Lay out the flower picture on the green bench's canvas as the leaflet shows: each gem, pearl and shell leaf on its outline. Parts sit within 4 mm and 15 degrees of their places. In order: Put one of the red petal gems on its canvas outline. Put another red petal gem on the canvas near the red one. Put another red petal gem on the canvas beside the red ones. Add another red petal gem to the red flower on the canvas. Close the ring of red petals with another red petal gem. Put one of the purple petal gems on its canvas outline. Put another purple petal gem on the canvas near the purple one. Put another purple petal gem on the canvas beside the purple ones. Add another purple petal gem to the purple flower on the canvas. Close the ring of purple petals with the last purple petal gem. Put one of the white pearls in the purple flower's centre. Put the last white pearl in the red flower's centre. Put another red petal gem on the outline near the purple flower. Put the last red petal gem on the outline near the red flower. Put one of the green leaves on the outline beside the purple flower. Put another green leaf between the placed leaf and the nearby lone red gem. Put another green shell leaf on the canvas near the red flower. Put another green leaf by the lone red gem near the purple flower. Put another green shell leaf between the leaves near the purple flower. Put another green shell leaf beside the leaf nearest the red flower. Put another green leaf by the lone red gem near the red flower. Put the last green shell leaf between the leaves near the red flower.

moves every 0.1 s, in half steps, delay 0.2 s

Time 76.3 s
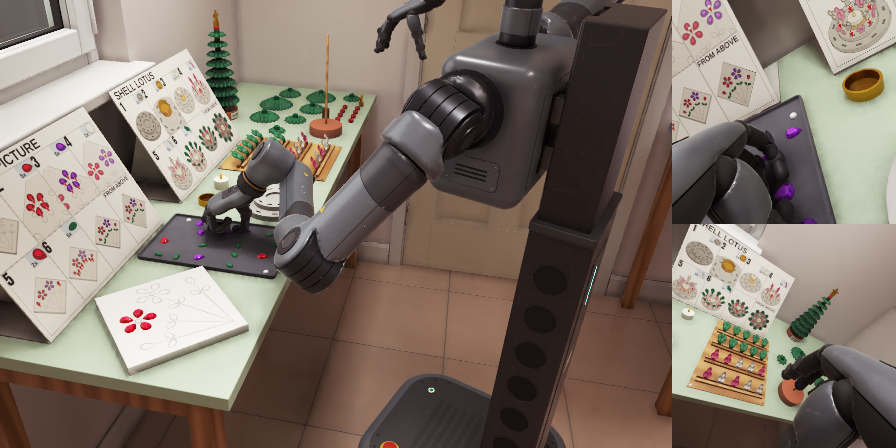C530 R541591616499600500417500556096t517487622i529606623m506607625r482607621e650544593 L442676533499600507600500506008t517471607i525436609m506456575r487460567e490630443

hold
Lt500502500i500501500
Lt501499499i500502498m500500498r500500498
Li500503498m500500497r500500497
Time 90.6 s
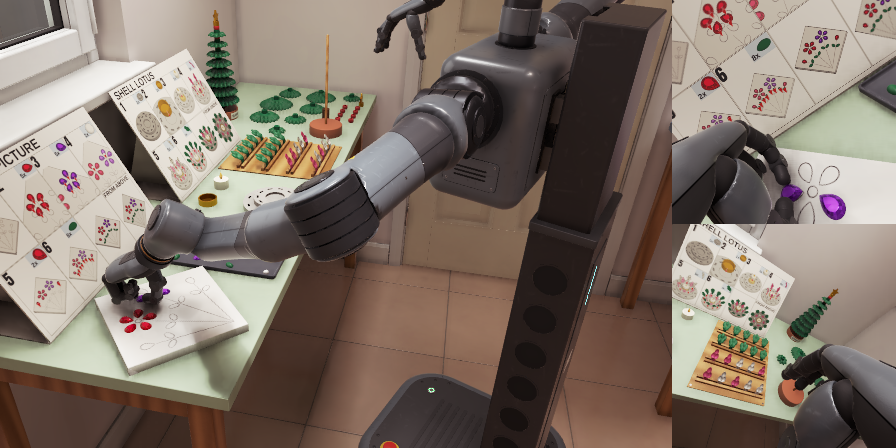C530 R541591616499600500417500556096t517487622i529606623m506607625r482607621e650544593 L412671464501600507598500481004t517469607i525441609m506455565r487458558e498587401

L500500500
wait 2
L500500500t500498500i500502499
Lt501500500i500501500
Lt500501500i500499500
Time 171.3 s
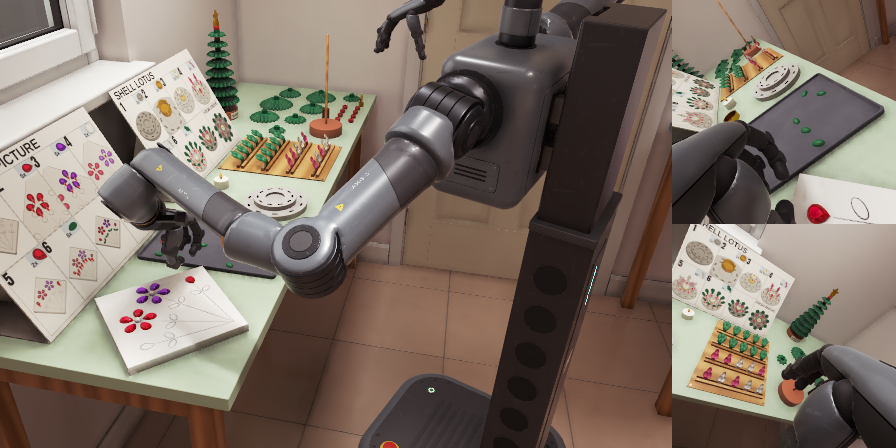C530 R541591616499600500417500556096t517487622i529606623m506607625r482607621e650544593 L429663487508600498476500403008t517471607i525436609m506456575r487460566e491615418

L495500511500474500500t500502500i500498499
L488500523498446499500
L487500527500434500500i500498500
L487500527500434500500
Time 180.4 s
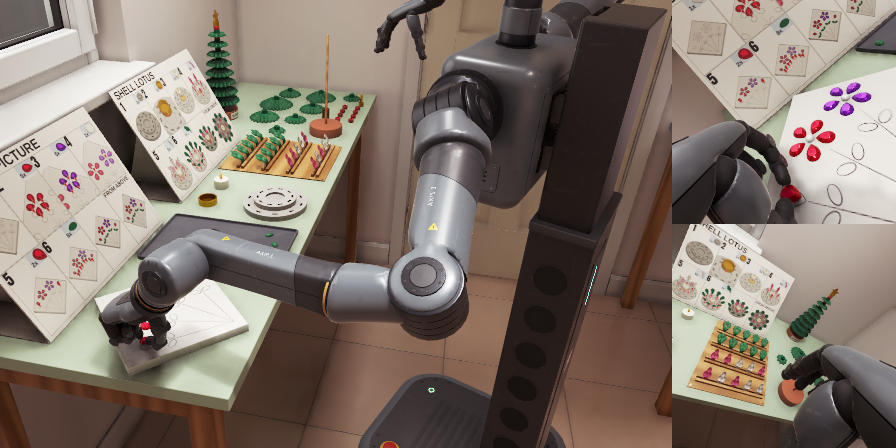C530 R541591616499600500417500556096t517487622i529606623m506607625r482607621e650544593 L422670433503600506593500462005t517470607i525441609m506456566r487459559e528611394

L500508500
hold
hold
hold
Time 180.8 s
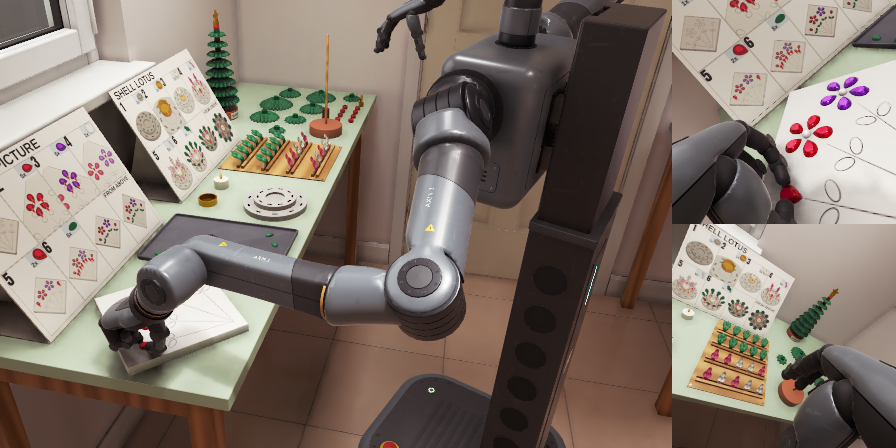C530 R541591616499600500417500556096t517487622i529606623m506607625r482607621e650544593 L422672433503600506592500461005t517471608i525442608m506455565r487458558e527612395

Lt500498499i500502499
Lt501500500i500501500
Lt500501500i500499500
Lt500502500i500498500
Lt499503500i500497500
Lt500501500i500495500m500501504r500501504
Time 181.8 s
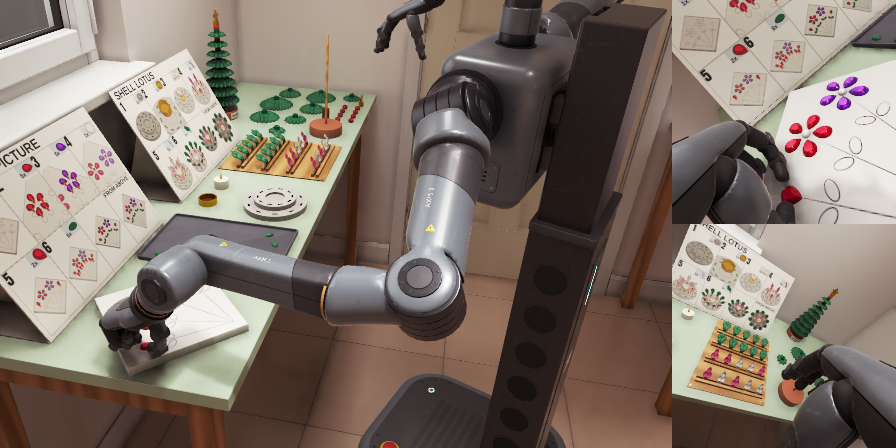C530 R541591616499600500417500556096t517487622i529606623m506607625r482607621e650544593 L422672433503600506592500461009t517473608i525437608m506456569r487459561e527612395

L500488500
L500482500m500500501r500500501
L501472510500496500500e499488494
L499460531502490501500
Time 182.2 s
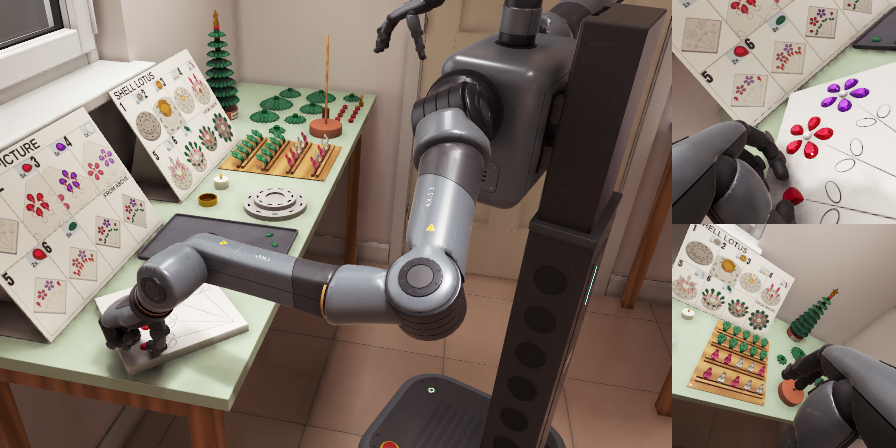C530 R541591616499600500417500556096t517487622i529606623m506607625r482607621e650544593 L422671433503600506592500461009t517472608i526436608m506457574r487460566e527612395

L498466558503486499500
L498484584503482499500
L499496575503484499500
L498498539
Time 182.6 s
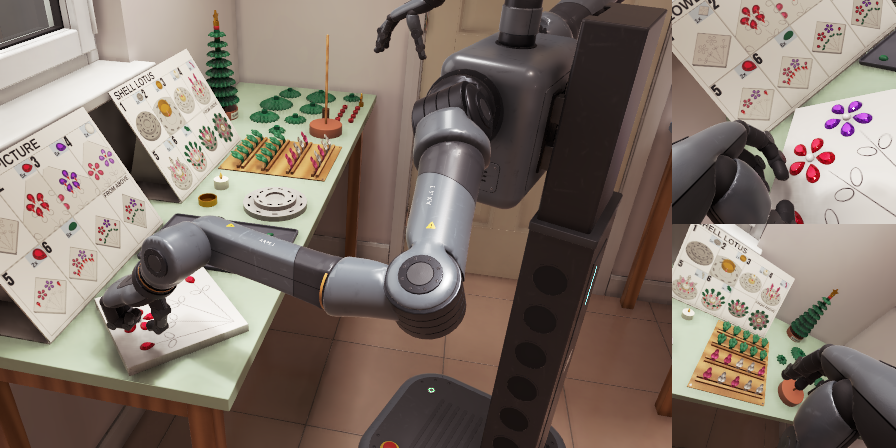C530 R541591616499600500417500556096t517487622i529606623m506607625r482607621e650544593 L421664440502600508594500467009t517472608i526436608m506457574r487460566e526611395

L499500509500498500500
hold
hold
L499502549502492501500t500499499
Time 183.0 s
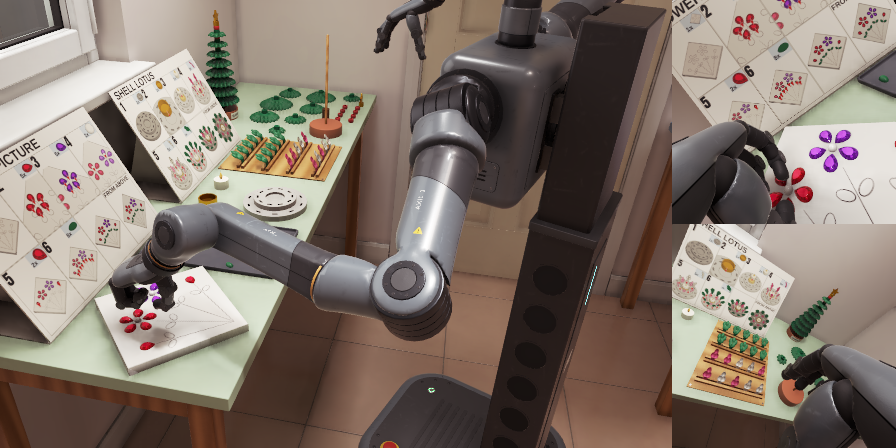C530 R541591617499600500417500556096t517487622i529606623m506607625r482607621e650544593 L421663450502600509597500474009t517472608i526436608m506457574r487460566e523615398

L498502599503482499500t501497499i500503499m500500499r500500498
L496498621503478499500t500499500i500501500m500500501r500499500
L496500621503478499500t501498499i500502499m500500499r500500499
L497508622502480501500t500497499i500502499m500500497r500500497
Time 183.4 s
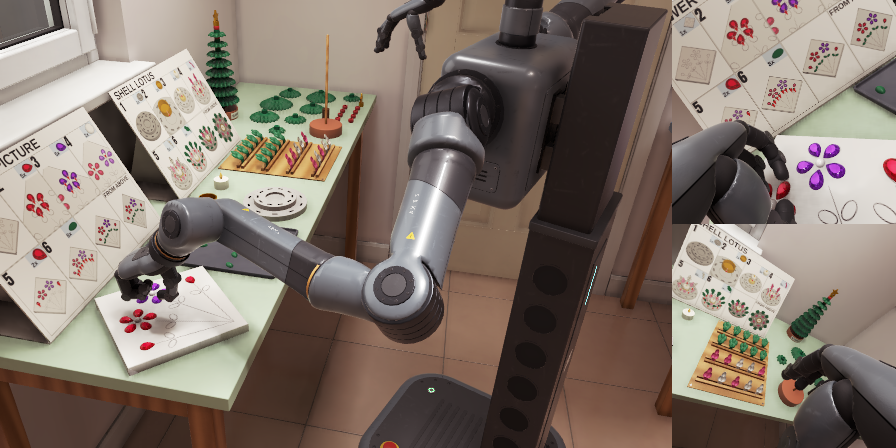C530 R541591616499600500417499556096t517487622i529606623m506607625r482607621e650544593 L421664460502599510598500480007t517471607i525437608m506457574r487460566e520619401

L498516618503480502500t500501500i500500501m500500501r500500501
L497518612504478500500t500499500i500501500m500499500r500500501
L498520603504478500500t500501501i500499501m500500502r500500503
L497520582502482501500r500500501
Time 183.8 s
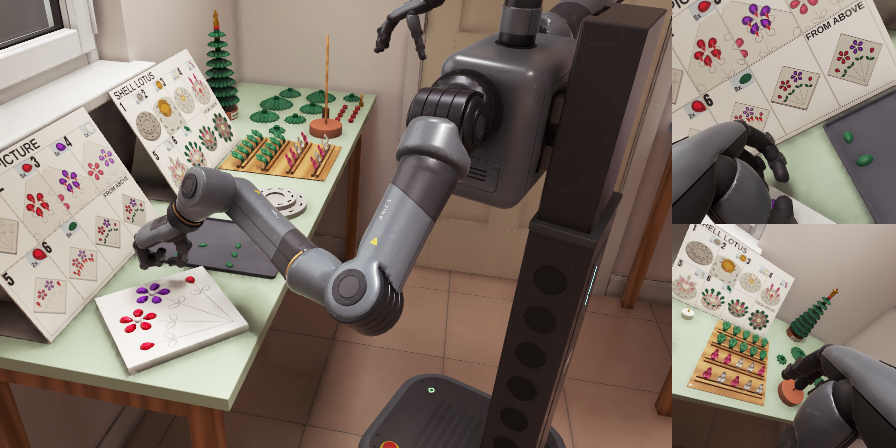C530 R541591616499600500417500556096t517487622i529606623m506607625r482607621e650544593 L419665486499599512600501496004t518468606i525439608m506457573r487460564e509629417

L499520557502488501500t500501501i500499501m500500501
L500512529502494501500
hold
L500500500
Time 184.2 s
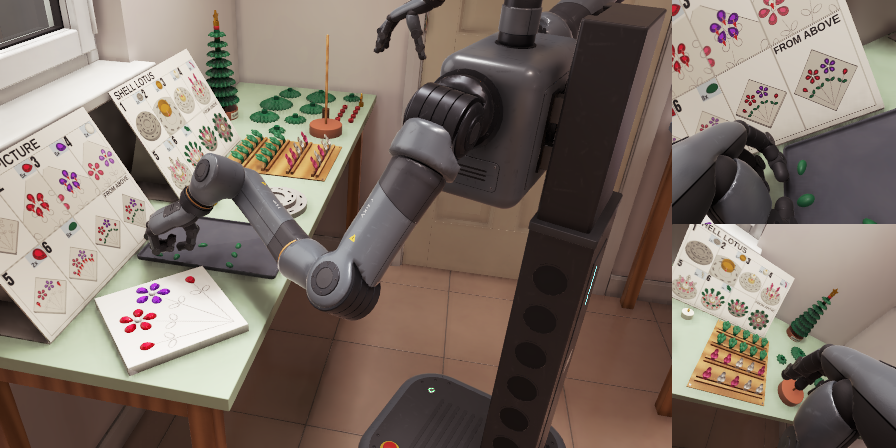C530 R541591617499600500417500556096t517487622i529606623m506607625r482607621e650544593 L419669505497599513600501510005t518469607i525438609m506457574r487460567e503636432

hold
L500502500
L502514501
L502524501500498500500
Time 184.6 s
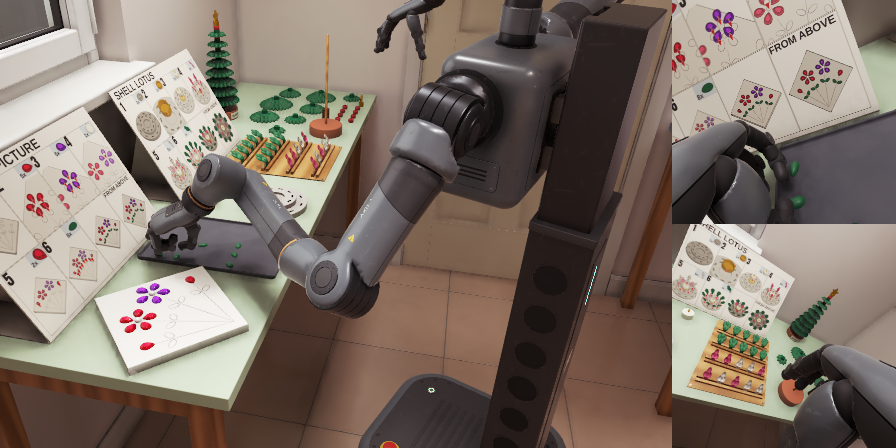C530 R541591616499600500417500556096t517487622i529606623m506607625r482607621e650544593 L419670506497599514599502510006t517470608i525438609m506456575r487460567e503636433

L502524501
L502518501
L500514500
L500508500
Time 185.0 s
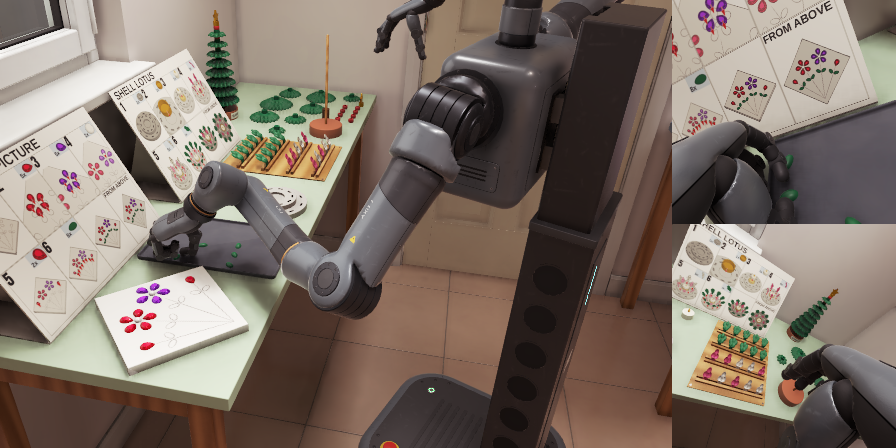C530 R541591616499600500417500556096t517487622i529606623m506607625r482607621e650544593 L419674506497599514599502511006t517470608i525438609m506456575r487460567e504637434

L500504500
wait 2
Lt500497500i500503500
Lt500495500i500505500
hold
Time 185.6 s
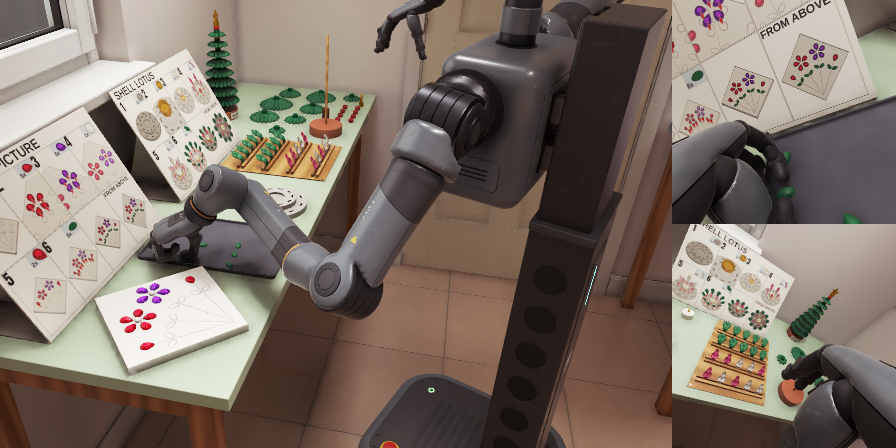C530 R541591616499600500417500556096t517487622i529606623m506607625r482607621e650544593 L419676506497599514599502511006t518469607i525438609m506456575r487460567e505638434

Li500505500
Lt500498501i500505500
Lt500502500i500501499
Lt500501499i500501498m500500498r500500498
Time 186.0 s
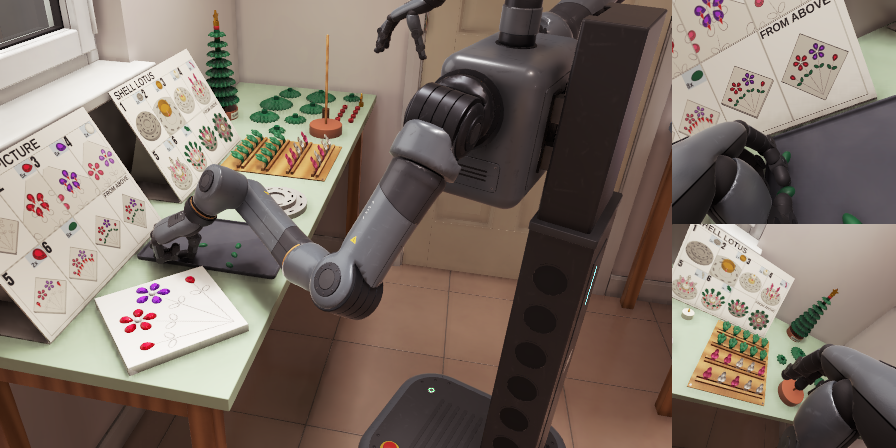C530 R541591616499600500417500556096t517487622i529606623m506607625r482607621e650544593 L419676506497599514599502511000t518465607i525443609m506456575r487460567e505638434

Lm500500497r500500497
Lt500499500i500503499
Lm500500498r500500498
hold
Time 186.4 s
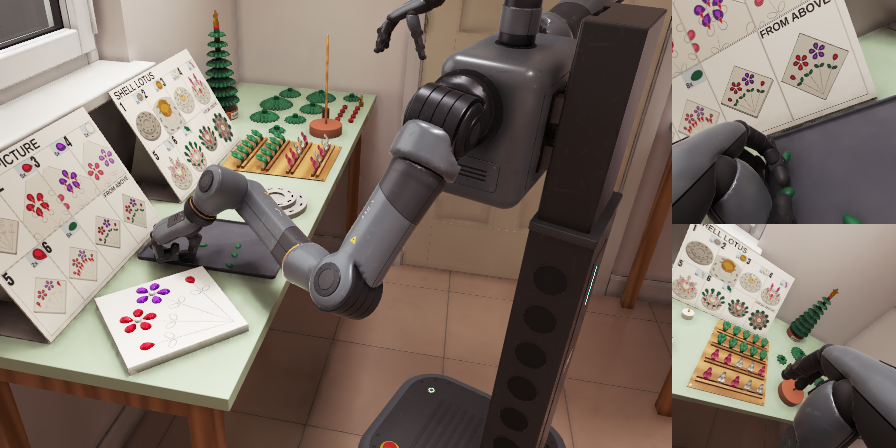C530 R541591616499600500417500556096t517487622i529606623m506607625r482607621e650544593 L419676506497599514599502511000t518466606i525443608m506456572r487460564e505638434

L500504500m500500499
L500514500m500500499
L502522501
L504524500
L506524502
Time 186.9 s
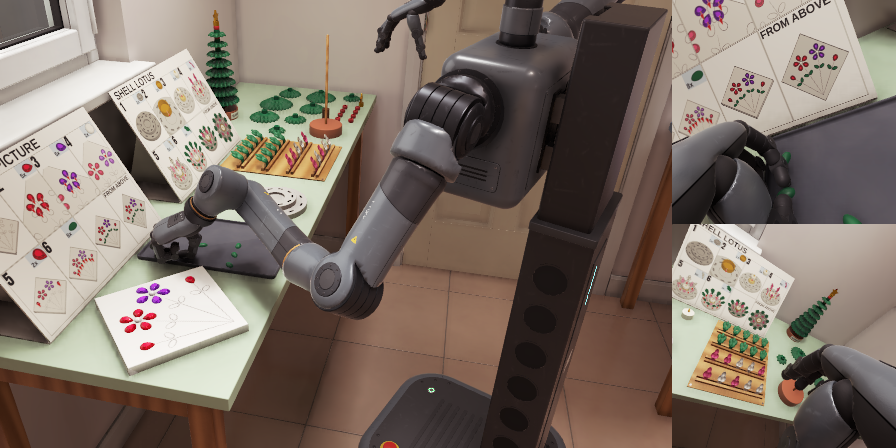C530 R541591616499600500417499556096t517487622i529606623m506607625r482607621e650544593 L419676506496599514599502511000t518467606i525444609m506456571r487460563e505638434

L509524504
L511524505
hold
hold
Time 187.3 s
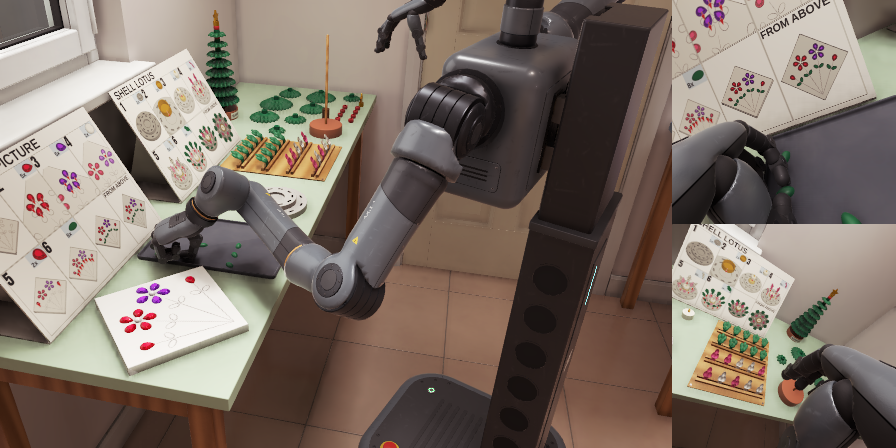C530 R541591616499600500417499556096t517487622i529606623m506607625r482607621e650544593 L419676507496599514599503511000t518466606i525442608m506456570r487460563e505638434

hold
hold
L506518502
L506514502
L506510502
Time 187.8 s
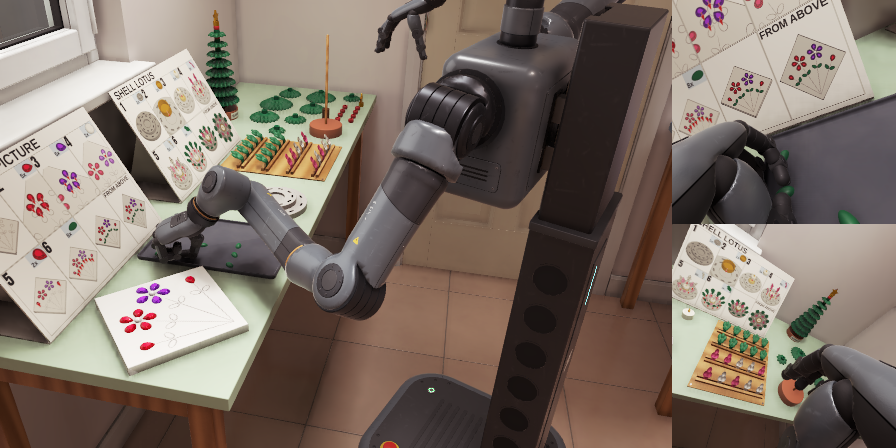C530 R541591616499600500417499556096t517487622i529606623m506607625r482607621e650544593 L420676507495599514599503511000t518465606i525442608m506456570r487460563e505638434

L504506500
L504502500
L503500499
L500496500
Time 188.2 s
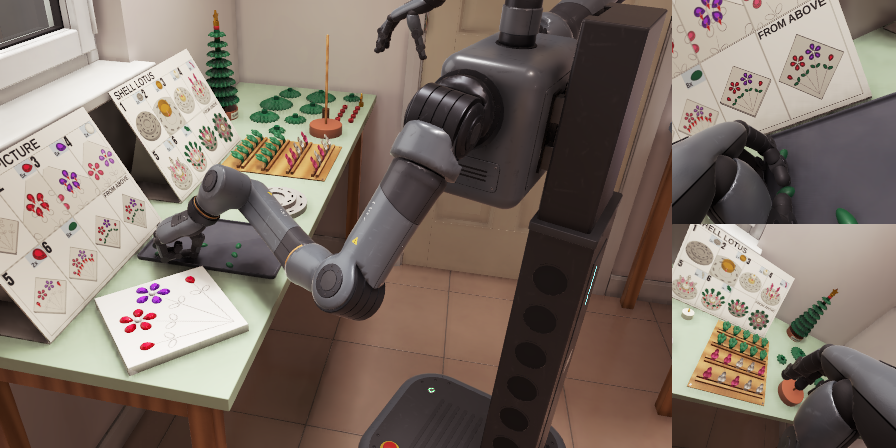C530 R541591616499600500417500556096t517487622i529606623m506607625r482607621e650544593 L420676507496599514599502511000t518466606i525443609m506456570r487460563e505638434

L500492500e493494496
hold
hold
Lt500497499
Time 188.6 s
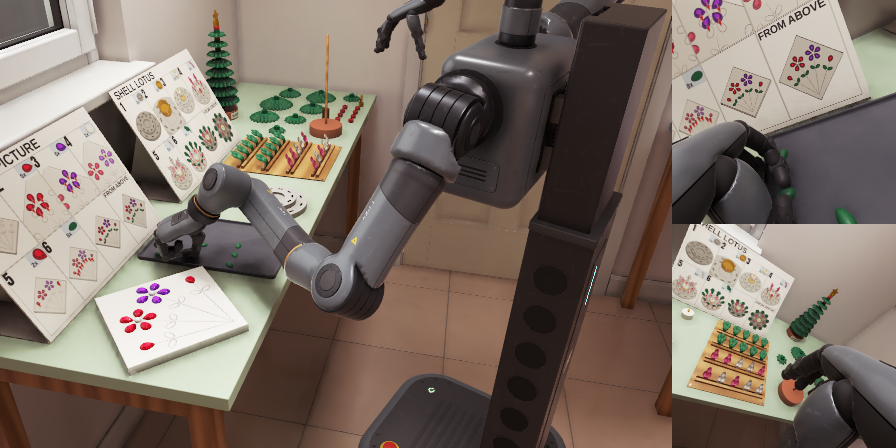C530 R541591616499600500417500556096t517487622i529606623m506607625r482607621e650544593 L421675507497599513599502511000t517467607i525444609m506456570r487460563e505638434

hold
L500498500
L500496500
L500494500
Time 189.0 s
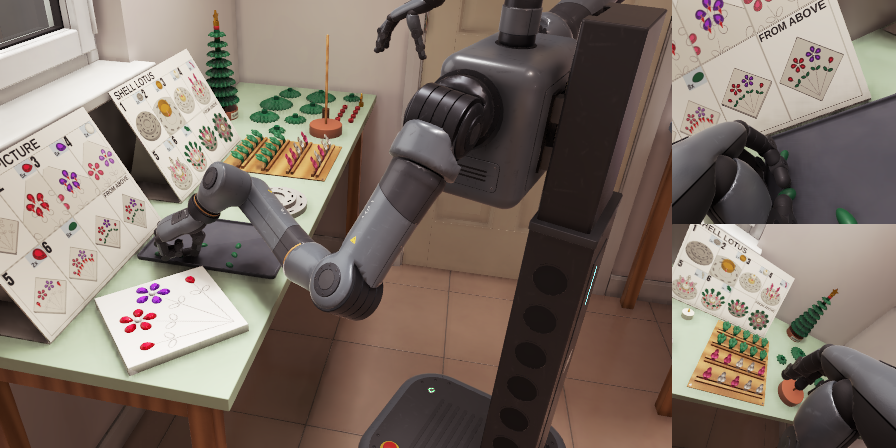C530 R541591616499600500417500556096t517487622i529606623m506607625r482607621e650544593 L421675507497599514599502511000t517466607i525444609m506456570r487460563e505638433

L500494500
L500492500
L500492500
L500494500
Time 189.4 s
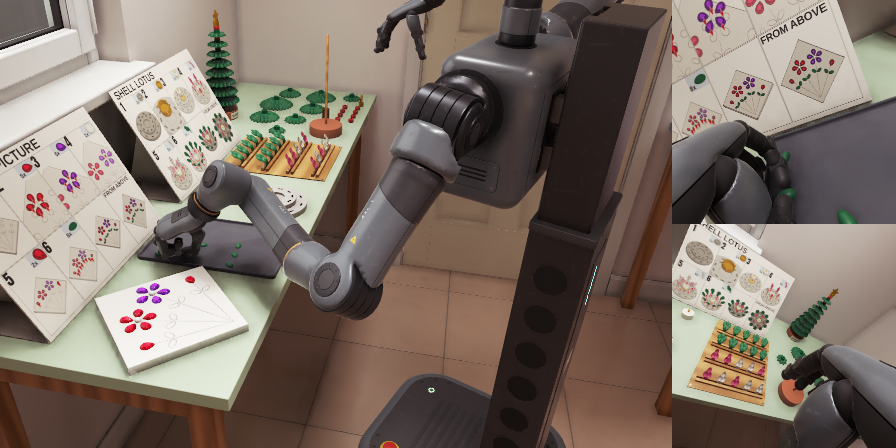C530 R541591616499600500417500556096t517487622i529606623m506607625r482607621e650544593 L421674507497599514599502511000t517466607i525444609m506456570r487460563e504637433

L500494500
hold
hold
hold
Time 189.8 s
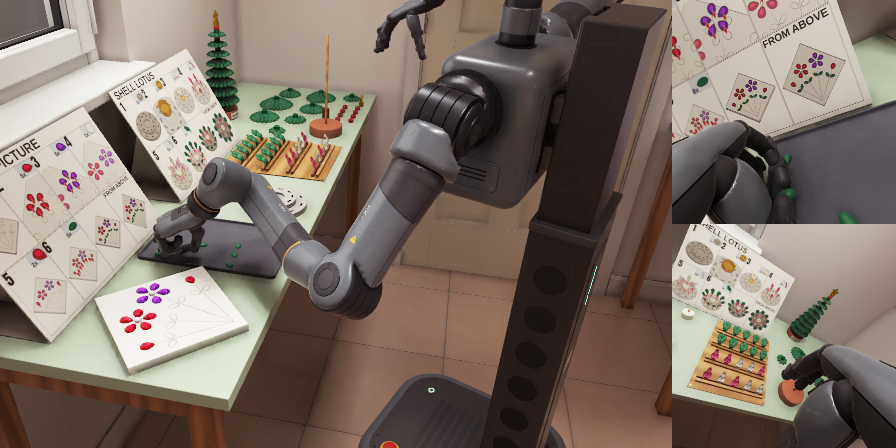C530 R541591616499600500417500556096t517487622i529606623m506607625r482607621e650544593 L421672507497599514599502511000t517466607i525444609m506456570r487460563e504637433

L499498497
L500496496500502500500
L502496489500506500500
L504494483500510500500
L505492474500514500500
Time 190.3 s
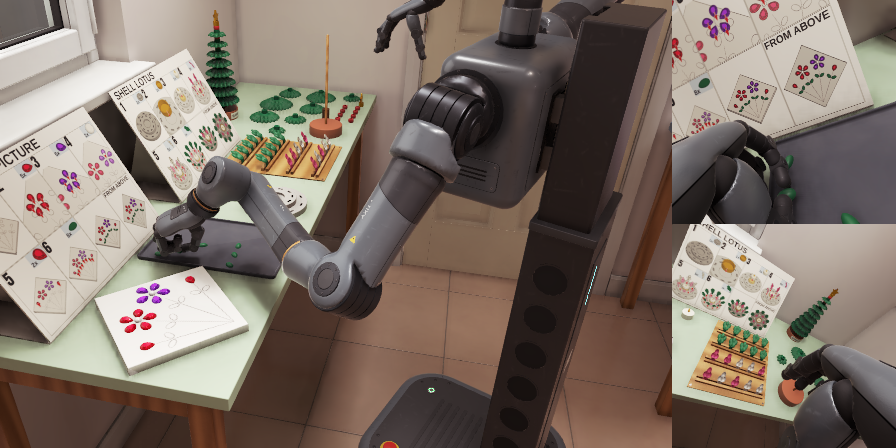C530 R541591616499600500417500556096t517487622i529606623m506607625r482607621e650544593 L421672507497599514599502511000t517466607i525444609m506456570r487460563e504637433

L503492466500520500500
L506492458501524498500
L507490452500528500500
L506492449500530500500
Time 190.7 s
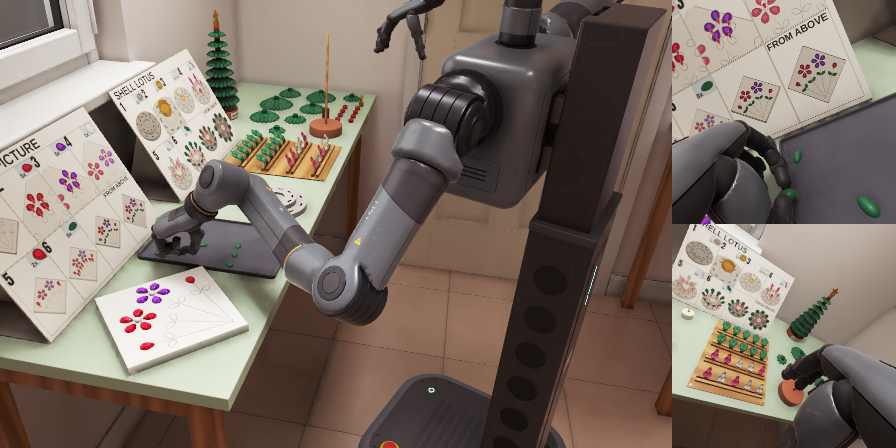C530 R541591616499600500417500556096t517487622i529606623m506607625r482607621e650544593 L422670501498599514600502500000t517466607i525444609m506456570r487460563e506635426

L506494447500532500500
L508496448500530500500
L506496449500528500500e512452448
L506498454501528498500
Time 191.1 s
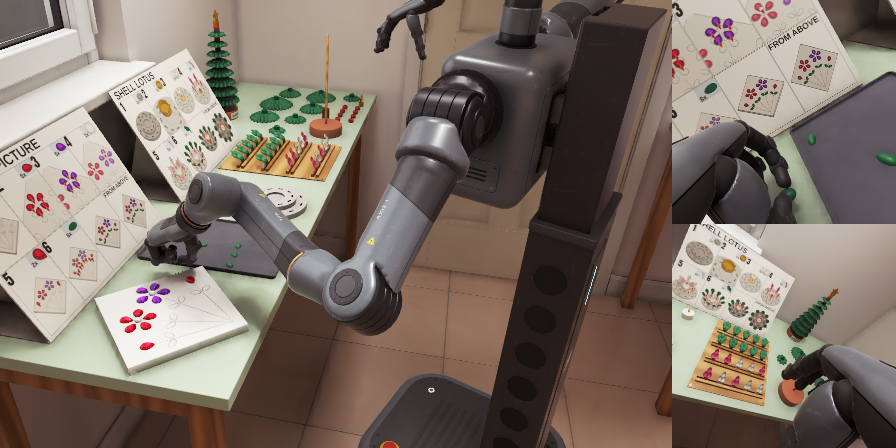C530 R541591616499600500417500556096t517487622i529606623m506607625r482607621e650544593 L423669491502599514598501478000t517466607i525444609m506456570r487460563e510628414

L506500458501526498500
L504500460500524500500
L503500462500522500500
L505500463500520500500
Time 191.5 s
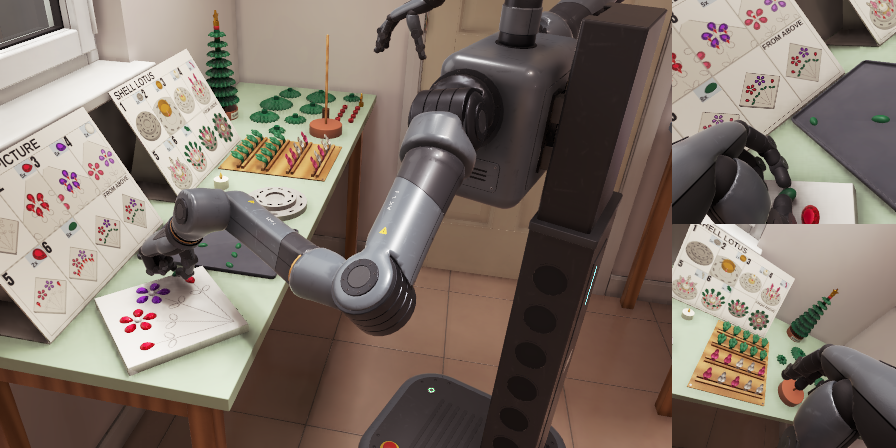C530 R541591616499600500417500556096t517487622i529606623m506607625r482607621e650544593 L425668480505599513591501458000t517466607i525444609m506456570r487460563e513618404

L506500466500520500500
L503500469500520500500
L502500471500518500500
L505500470498516499500
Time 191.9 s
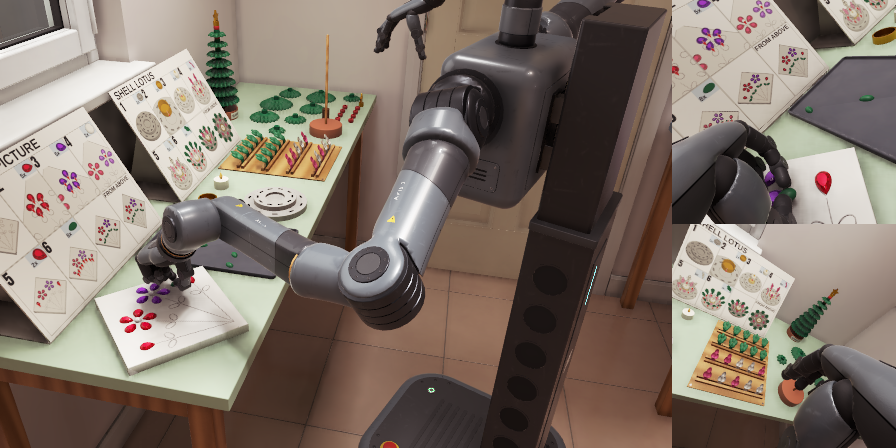C530 R541591616499600500417500556096t517487622i529606623m506607625r482607621e650544593 L426668472506599512583502444000t517466607i525444609m506456570r487460563e514610399

L504500472501516498500
L505500474501514498500
L502500478500512500500
L502500482500512500500
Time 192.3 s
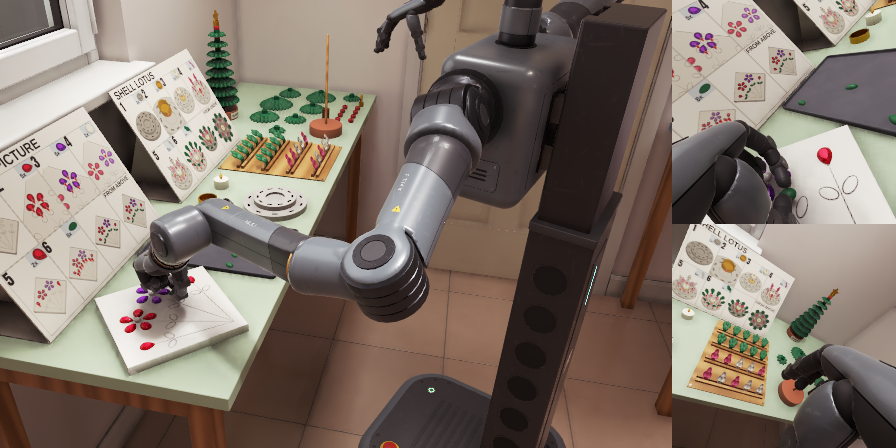C530 R541591616499600500417500556096t517487622i529606623m506607625r482607621e650544593 L427668466508599511575502434000t517466607i525444609m506456570r487460563e514605396

L503500488500508500500e498488496
L500498493498504499500
L500498496
L501500498500502500500
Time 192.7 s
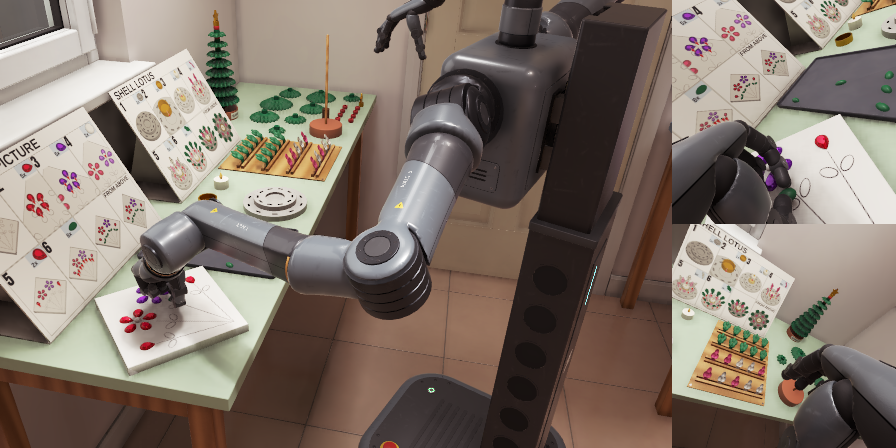C530 R541591616499600500417500556096t517487622i529606623m506607625r482607621e650544593 L427668462509599511570502428000t517466607i525444609m506456570r487460563e515603395

hold
hold
L500504500
L498506499
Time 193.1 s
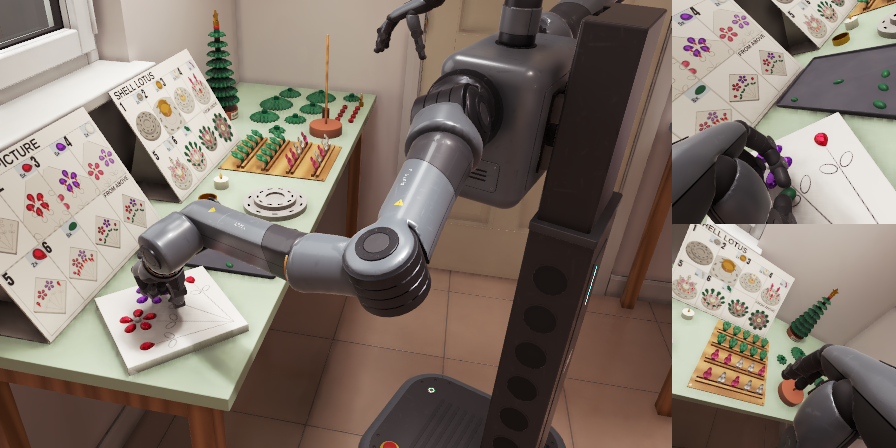C530 R541591616499600500417500556096t517487622i529606623m506607625r482607621e650544593 L427668461509599510569501427000t517466607i525444609m506456570r487460563e515602395

L497510501
L499512502
L499512502
L500512500
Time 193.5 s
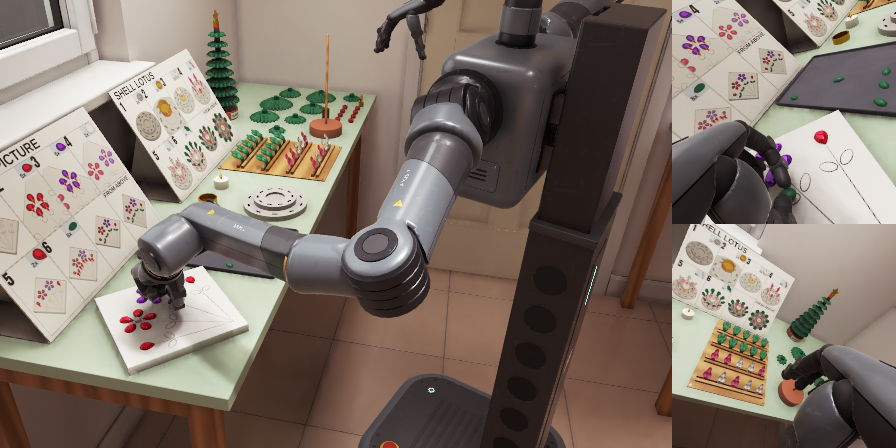C530 R541591616499600500417500556096t517487622i529606623m506607625r482607621e650544593 L427669461509599510569501427000t517466607i525444609m506456570r487460563e514603395

L500508500
L500504500
L501504498
hold
